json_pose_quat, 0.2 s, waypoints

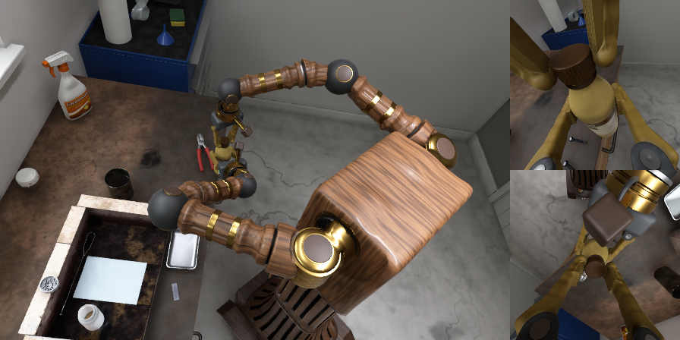R 509 90 1109, 0 0 -100, 18 98 0, 29. L 513 87 1029, 85 -31 -42, -34 -94 0, 51. Camera -33 591 1992, 36 -46 -81, -65 -75 14
{"right": {"position": [0.509, 0.090, 1.109], "rotation": [0.001, 0.088, 0.996, 0.000], "gripper": 0.029}, "left": {"position": [0.513, 0.087, 1.029], "rotation": [0.092, 0.831, -0.147, 0.528], "gripper": 0.051}}

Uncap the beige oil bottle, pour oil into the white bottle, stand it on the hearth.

{"right": {"position": [0.509, 0.089, 1.110], "rotation": [0.003, -0.224, 0.975, -0.002], "gripper": 0.020}, "left": {"position": [0.513, 0.088, 1.029], "rotation": [0.091, 0.831, -0.148, 0.528], "gripper": 0.042}}
